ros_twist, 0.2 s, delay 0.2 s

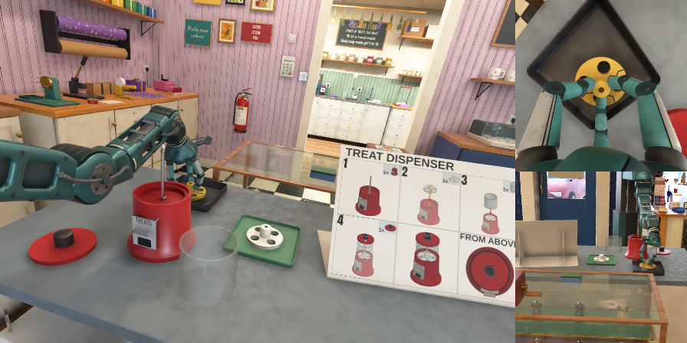R 671 -346 49, 9 -26 -96, -98 17 -14, 21, tips 0 -19 151, 17 10 151, -16 9 151. Base. Camera -132 -304 410, 89 -28 -35, -26 -96 12

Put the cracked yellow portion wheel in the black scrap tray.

twist: {linear: {x: 0.000, y: -0.002, z: 0.001}, angular: {x: 0.00, y: 0.00, z: 0.00}}
gripper: {position: 0.022}
thumb: {thumb_x: 0.000, thumb_y: -0.071, thumb_z: 0.030}
index: {index_x: 0.070, index_y: 0.055, index_z: 0.036}
middle: {middle_x: -0.075, middle_y: 0.060, middle_z: 0.040}
cmd_vel: {linear: {x: 0.000, y: 0.000}, angular: {z: 0.00}}
